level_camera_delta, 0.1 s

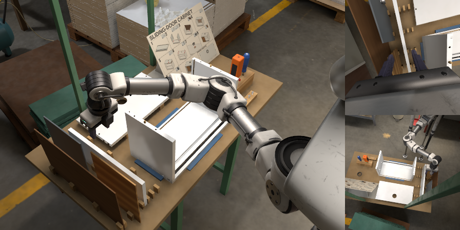R -230 813 709, -16 98 15, 63 -2 78, 48. Base. Camera 1114, 0 72 69, 100 -1 0

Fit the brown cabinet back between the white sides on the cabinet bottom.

R462505461497500497488 B500500500
